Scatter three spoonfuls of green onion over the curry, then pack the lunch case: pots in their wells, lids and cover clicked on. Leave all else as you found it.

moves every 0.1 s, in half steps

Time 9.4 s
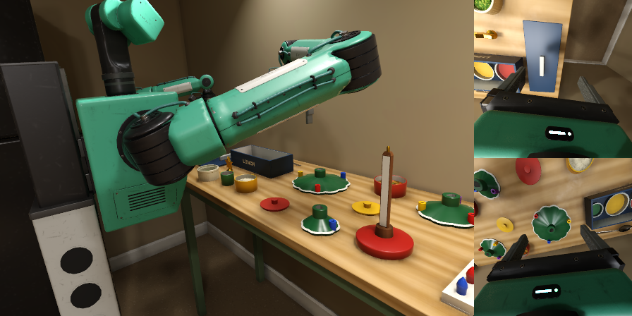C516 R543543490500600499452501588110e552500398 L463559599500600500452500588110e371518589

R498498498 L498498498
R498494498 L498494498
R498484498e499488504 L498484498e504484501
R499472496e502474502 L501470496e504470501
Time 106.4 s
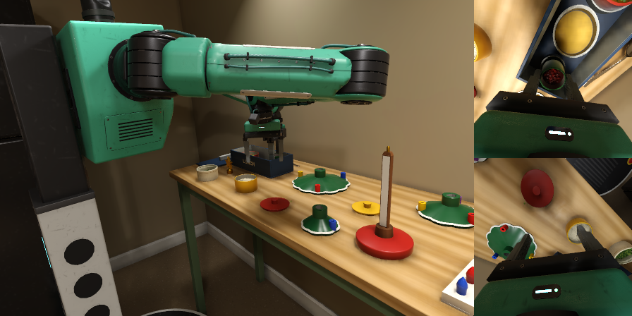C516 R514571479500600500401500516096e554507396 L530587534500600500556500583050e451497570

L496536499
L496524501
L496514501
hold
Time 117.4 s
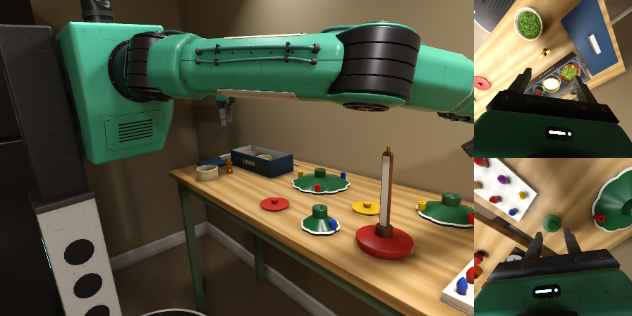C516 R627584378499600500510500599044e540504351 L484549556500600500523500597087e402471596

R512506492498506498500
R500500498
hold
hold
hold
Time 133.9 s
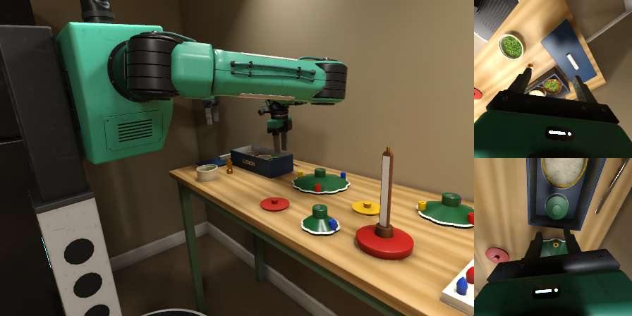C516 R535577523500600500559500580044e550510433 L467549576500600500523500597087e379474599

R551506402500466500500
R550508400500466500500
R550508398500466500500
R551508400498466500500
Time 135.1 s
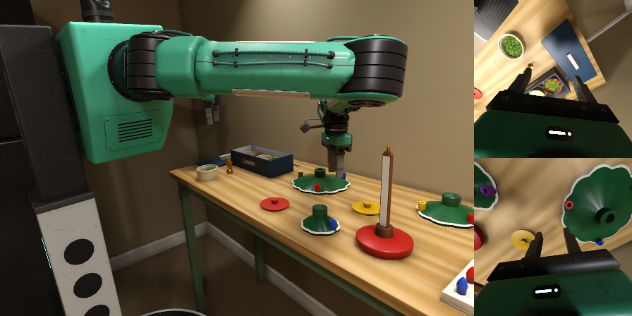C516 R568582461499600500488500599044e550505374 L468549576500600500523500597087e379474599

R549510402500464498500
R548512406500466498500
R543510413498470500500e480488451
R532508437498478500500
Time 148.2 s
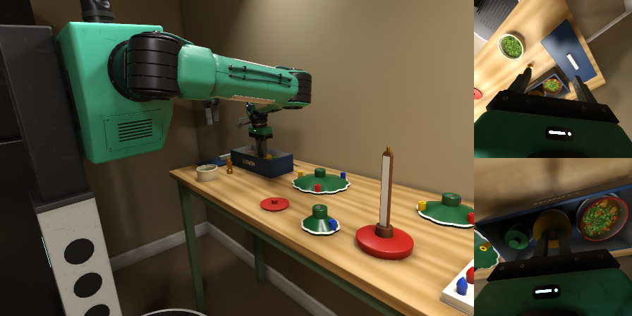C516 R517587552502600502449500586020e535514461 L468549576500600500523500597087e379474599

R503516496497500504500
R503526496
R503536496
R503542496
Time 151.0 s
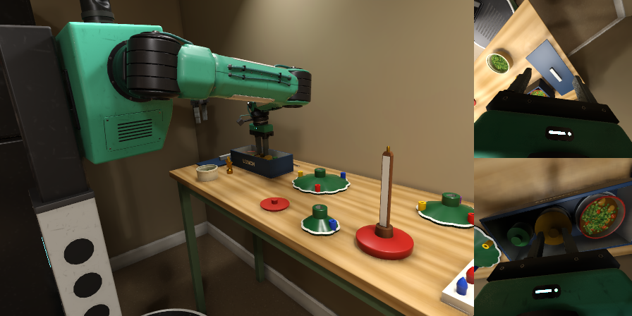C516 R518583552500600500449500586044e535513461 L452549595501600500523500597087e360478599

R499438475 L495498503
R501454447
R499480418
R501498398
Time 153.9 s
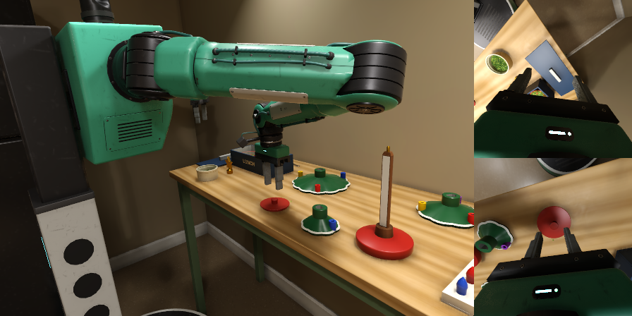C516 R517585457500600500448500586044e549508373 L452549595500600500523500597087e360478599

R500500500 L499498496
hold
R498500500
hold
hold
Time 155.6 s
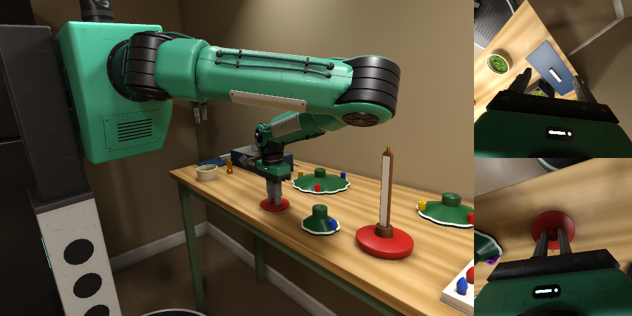C516 R518599458500600500449500586020e550514377 L452549595500600500523500597087e360478599

hold
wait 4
R499488504
R497472514
R493458545
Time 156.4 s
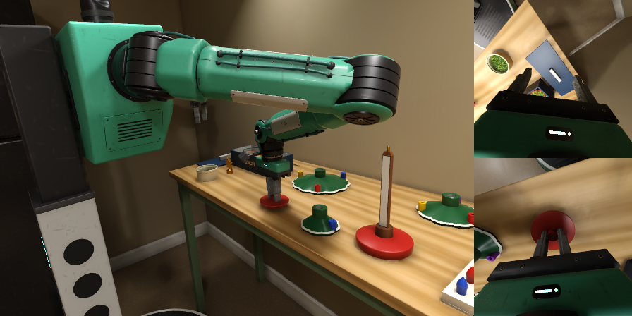C516 R518596461500600500449500586020e550513377 L452549595500600500523500597087e360478599

R488454575
R486454597
R487454603
R487452603e510486606
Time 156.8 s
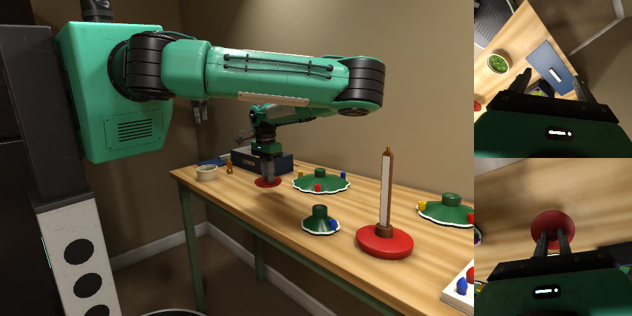C516 R515586481500600499449501586020e553512396 L452549595500600500523500597087e360478599

R487452603502500500500e505480605
R487456603
R486460605
R486470607
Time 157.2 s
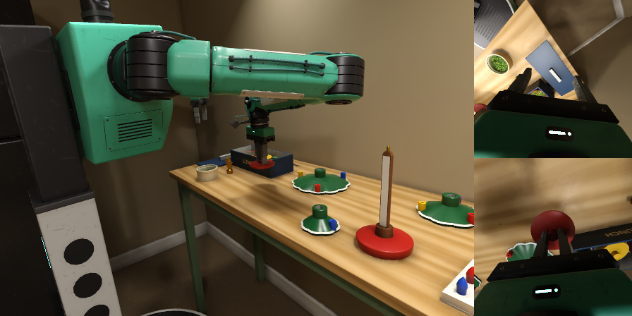C516 R512578504500600499449500586020e553509418 L452549595500600500523500597087e360478599

R485480611 L500498498
R487488612
R487492612
R487494612
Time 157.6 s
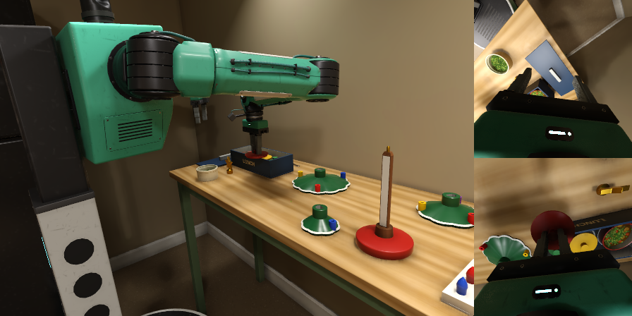C516 R510576528500600499449501586020e547509440 L452549595500600500523500597087e360478599

R487494612
R487492610
R487492610
R487494612
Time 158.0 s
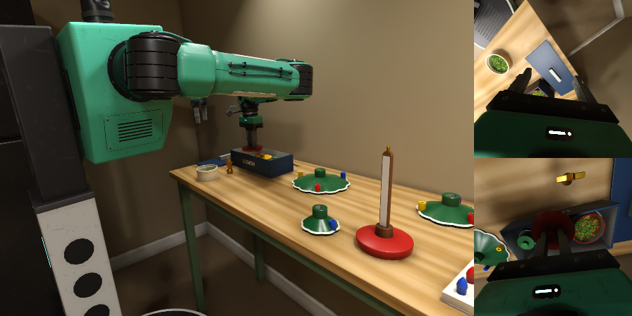C516 R507575552499600499449501586020e536509461 L452549595500600500523500597087e360478599

R487494610
R489494602
R492498588
R496508556
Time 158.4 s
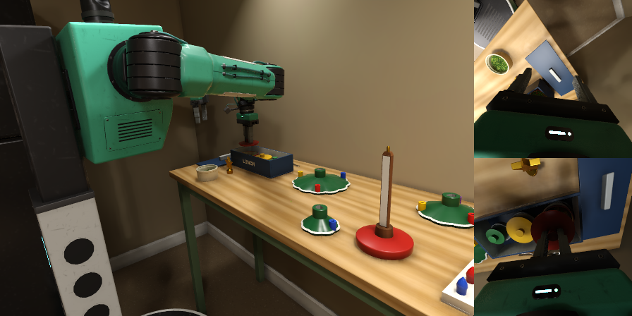C516 R504574573499600499449501586020e520508479 L452549595500600500523500597087e360478599

R499516524
R503514505
R502508498
hold
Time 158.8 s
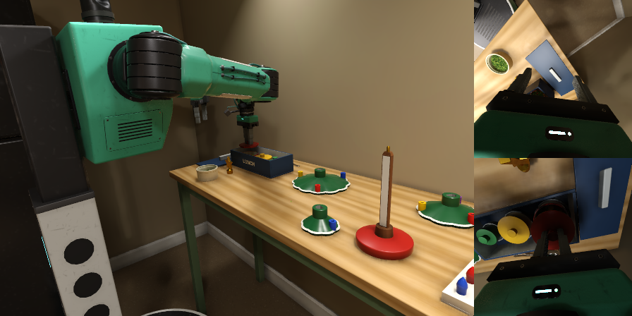C516 R504577574500600500449500586020e516510482 L452549595500600500523500597087e360478599

hold
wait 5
R499496496
hold
hold
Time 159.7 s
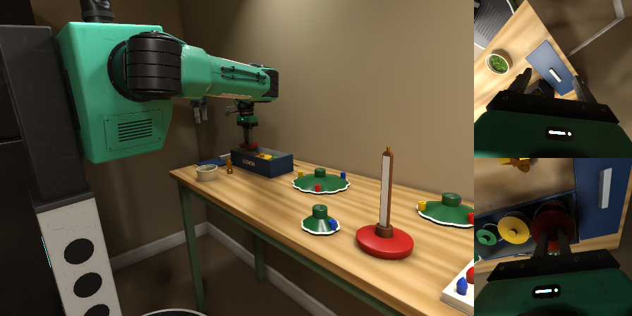C516 R504577574500600500449500586020e516510482 L452549595500600500523500597087e360478599

hold
R497512493503498496500
R496526491503498495500
R496532491504500493500
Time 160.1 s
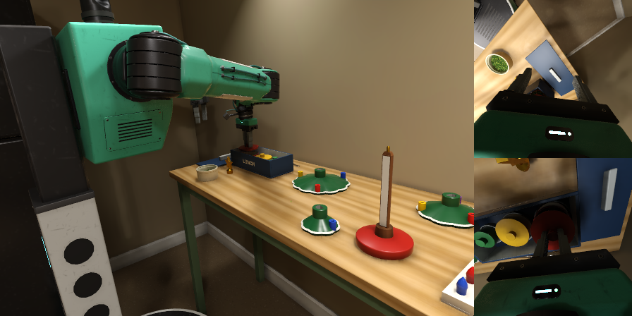C516 R504581574502600501448500586020e516511481 L452549595500600500523500597087e360478599

R499530494
R499522496503500496500
R498514498
R499506496
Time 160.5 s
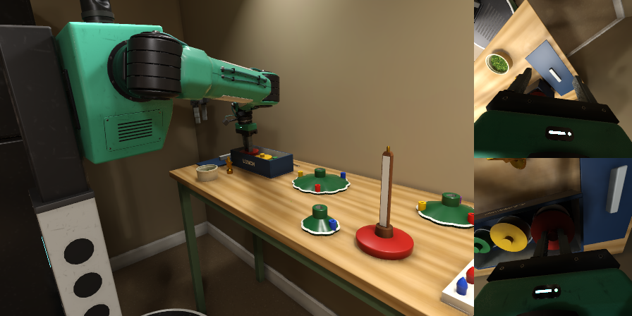C516 R503586574505600502449500586020e516513481 L452549595500600500523500597087e360478599

R497502495
R495500493
R495500495
R497502495499500504500
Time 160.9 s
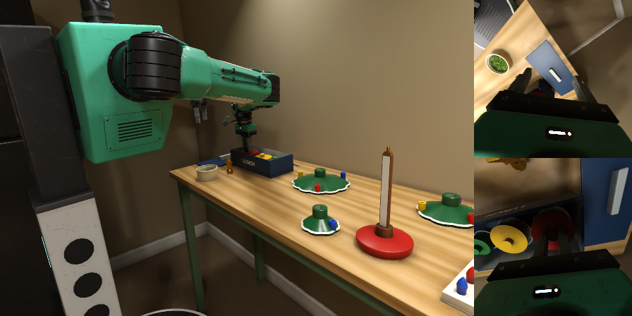C516 R503586573505600502449500586020e516514481 L452549595500600500523500597087e360478599

R497502495497500505500
R499504496497500505500
R502506498497500505500
R502514498
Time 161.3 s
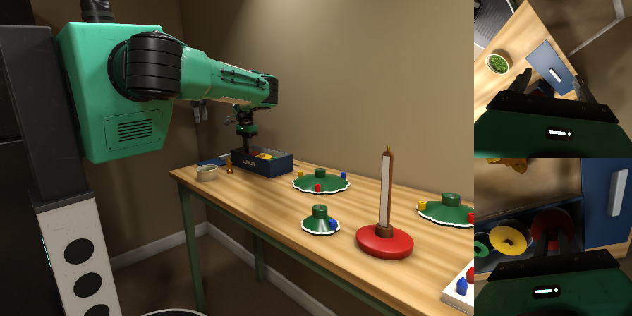C516 R503587573500600500449500586020e515515481 L452549595500600500523500597087e360478599

R502520498
R503530496
R503538496
R503538496
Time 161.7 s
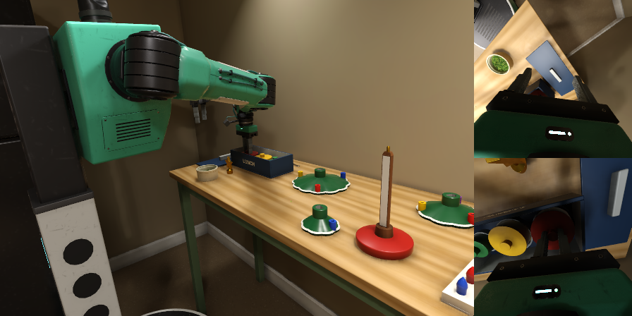C516 R503588573500600500449500586020e514515482 L452548595500600500523499597087e360478599

R503536496
R503528496
R503518496
R503502496
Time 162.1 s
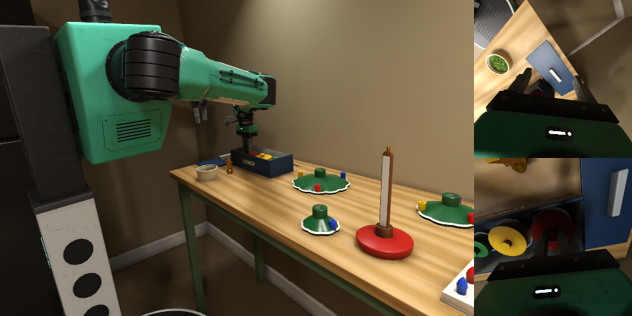C516 R503588573500600500449500586020e514515482 L452549595500600500523500597087e360478599

R503488496
R503476496
R497470495
R497476495
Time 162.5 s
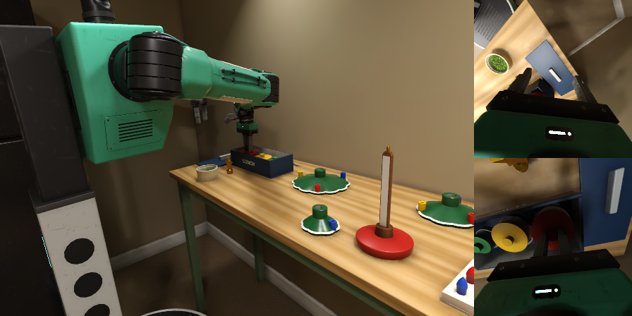C516 R503585573500600500449500586020e516514481 L452549595500600500523500597087e360478599

hold
R500494498
hold
hold
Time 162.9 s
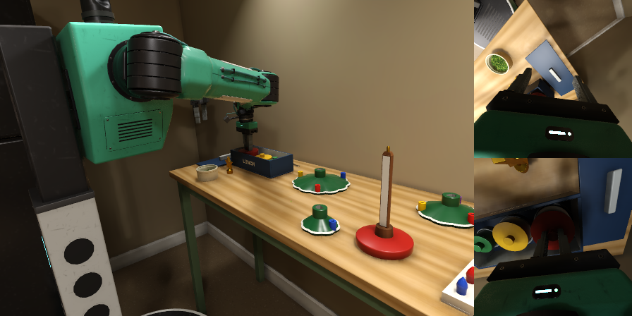C516 R503584573500600500449500586020e516513481 L452549595500600500523500597087e360478599

hold
R499502496 L505506497500492500460
R499510496 L515518497500484500460
R499516496 L527534497500474500470
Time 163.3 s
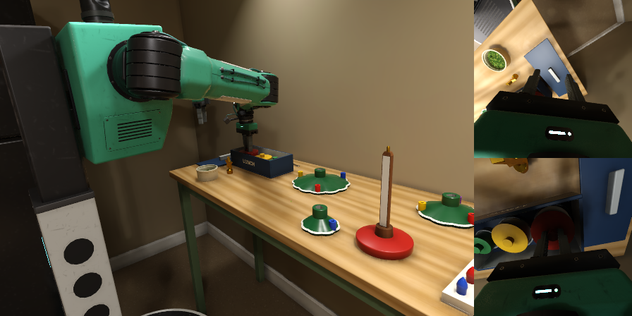C516 R503586573500600500449500586020e515514481 L454552595500600500515500599047e362478599

R500516498500500500510 L535544499500468500500
R500508498500500500507 L537550500500464500500
R499498496 L537550498500462500500
R499482496 L537548498502460500500e552510505
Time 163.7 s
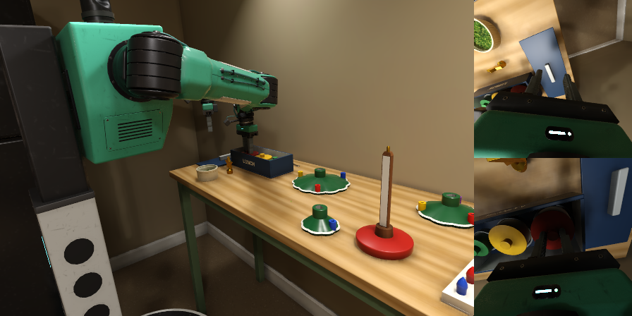C516 R503587573500600500449500586027e515515482 L462563595500600500489500599044e371481600

R499464494 L537548498502462498500e553508503
R493442484 L539548498500462498500
R487434467 L537550498500462500500
R474452437 L537548500500462500500
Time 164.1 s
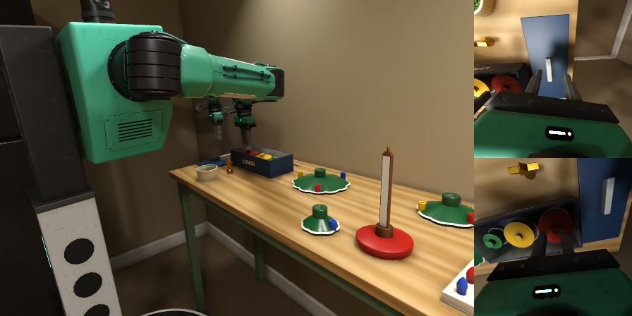C516 R501576569501600500449500586027e520509479 L470573596499600500461500592044e382483601

R462474410 L535546499502464498500
R455488394 L529536498502472498500
R451490392 L519526496500480500500
R452492390 L511512498
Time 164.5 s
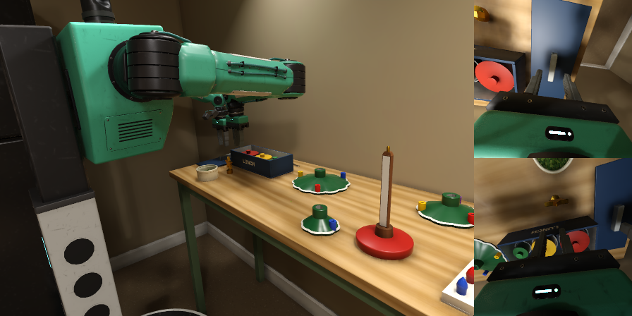C516 R492573548501600501449500586027e532507466 L476581596499600500445500583044e390488601

R451492392 L502502498500496498500
R453492392
R454492398
R465494421
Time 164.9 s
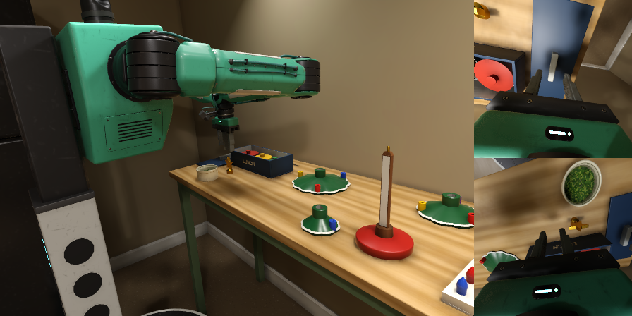C516 R482571527501600501449500586027e540507455 L476581596500600500444500583044e390488601

R477498446
R487500473
hold
hold
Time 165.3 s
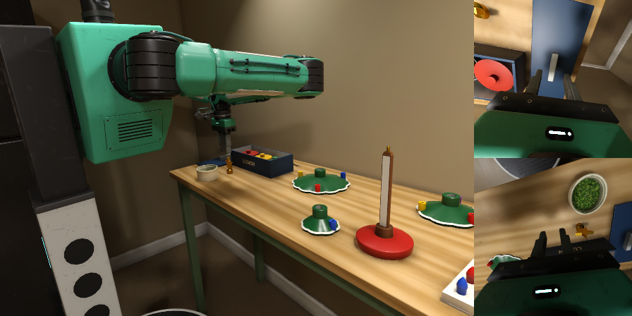C516 R480571523501600500449500586027e542507453 L476581596500600500444500583044e390488601

hold
hold
hold
R500500498 L501496496
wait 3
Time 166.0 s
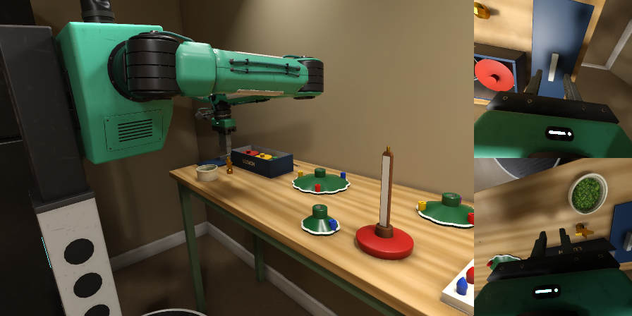C516 R481571523500600500449500586027e542507453 L476581596500600500444500583044e390488601

L506512501
L509528504500500502500
L507556504e531526496
L504574501e531536496
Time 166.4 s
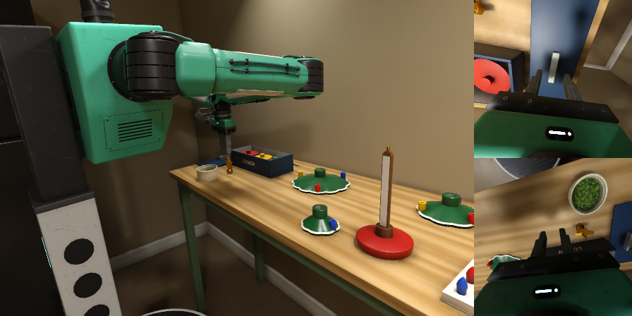C516 R481571523501600500449500586027e542507453 L477587597499600500444500583044e394491600

L500568498e527534496
L498544498
L498520498
hold
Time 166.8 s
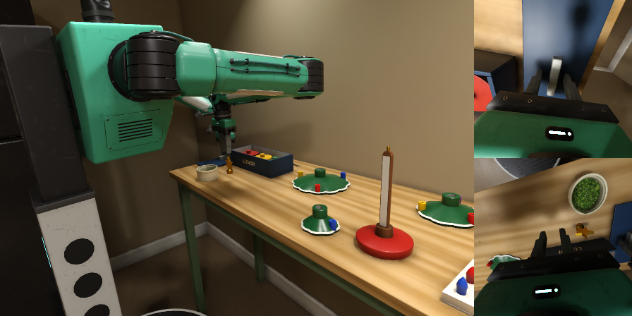C516 R481571523500600500449500586027e542507453 L478598597499600500444500583044e397496600

hold
L500498498502498500460
L500498498502498500460
L498498498500500500463
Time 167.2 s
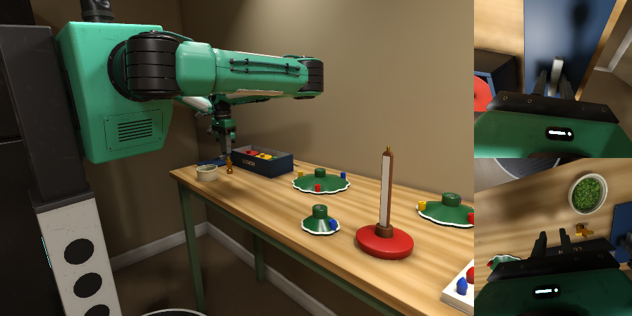C516 R481571523500600500449500586027e541507453 L478598597499600500443499582016e397496600

hold
hold
hold
L501482496
L501460496
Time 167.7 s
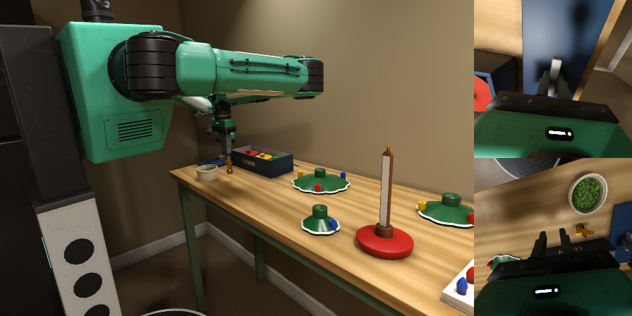C516 R481572523500600500449500586027e541507453 L478597597500600500444500583016e396496600

L500426498
L503402495500502500500e485456501
L517404489500514500500e500458498
L530426482500526500500e522470494
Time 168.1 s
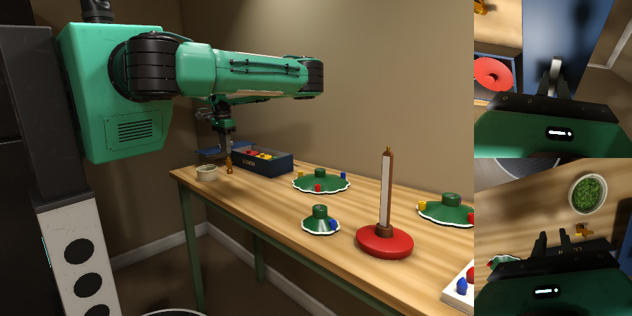C516 R480571523501600500449500586027e542507453 L479580596500600500447500585016e393488600

L542456474500534500500
L547480473500536500500
L549492471500538500500
L547494473500540500500
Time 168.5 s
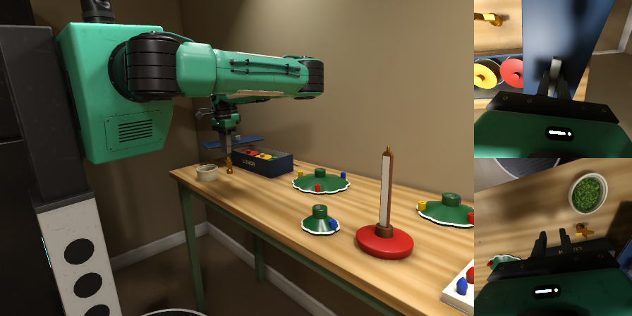C516 R481572523500600500449500586027e542507453 L488575591500600500471500596016e401486598

L547494473502540500500
L547494471502538498500e552502484
L547494471500538498500e555502483
L547492473500540500500
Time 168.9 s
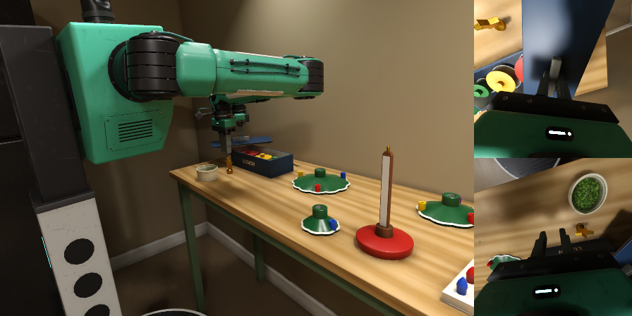C516 R481571523500600500449500586027e542507453 L498574586500600500499500600016e411486595

L547494473500540500500
L547494471500538500500
L547494471500538500500
L547494471500538500500
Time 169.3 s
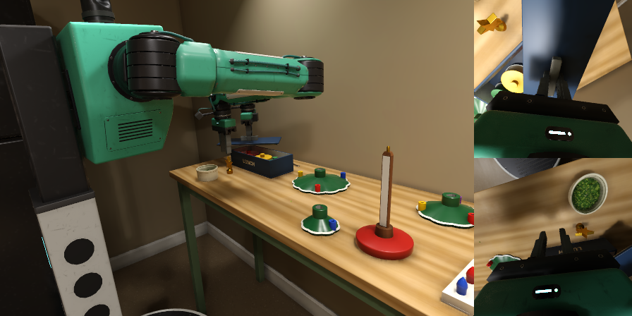C516 R481572523500600500449500586027e541507453 L508574580499600500528500596016e420488592

L547494471500538498500
L549492471500540498500e553506472
L547494473500540500500
L547492473500538500500
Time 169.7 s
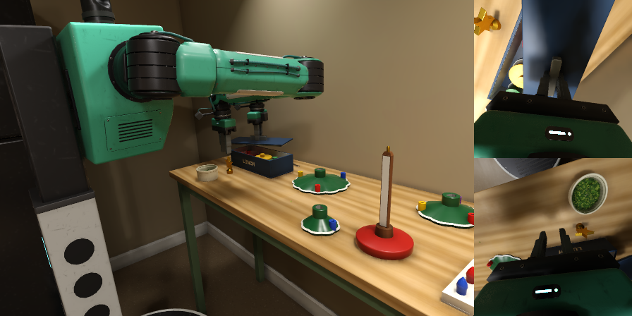C516 R481572523501600500449500586027e541507453 L519573575500600500555500584016e430489586

L547494473500538500500
L547494473500538498500
L545496473500538498500
L542498474500536498500
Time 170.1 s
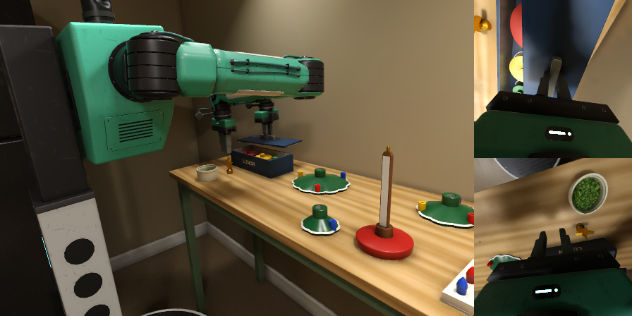C516 R481571523500600500449500586027e541507453 L528573569500600500576500565016e438492581

L528506481502524500500
L512516490502512500500e522512482
L503514496
hold
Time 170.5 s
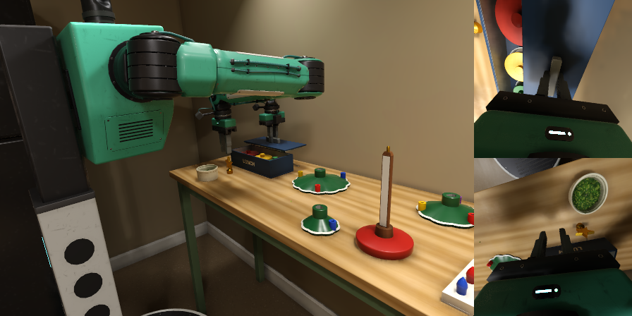C516 R481571522500600500449500586027e541507453 L533576567500600501583500556016e443494577

L498498498
hold
hold
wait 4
L496496499
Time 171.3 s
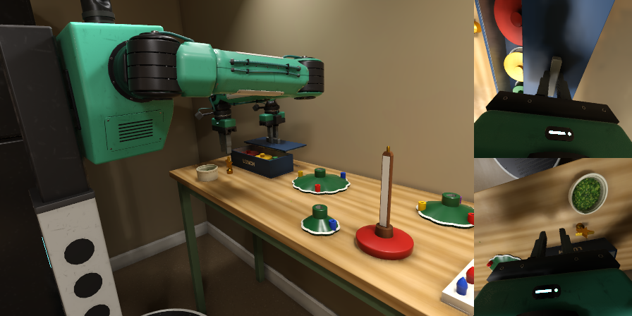C516 R481571523500600500449500586027e541507453 L533576567500600501583500556016e443494577

hold
hold
hold
L484498490
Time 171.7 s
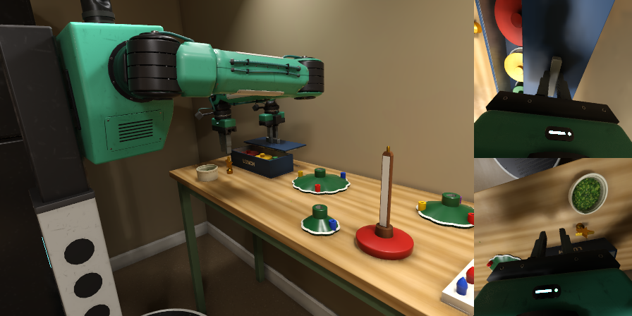C516 R481571523500600500449500586027e541507453 L532576567500600501583500556016e443494577

L466498479502502498500
L440500463
L425500450502502498500e459482530
L434506455e469486522
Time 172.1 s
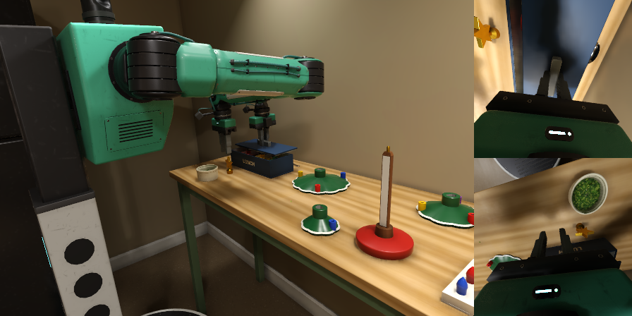C516 R481572523500600500449500586027e542507453 L520577559502600502584497555016e435491583

L455508470e481494512
L479512485
L493514492
L498508498
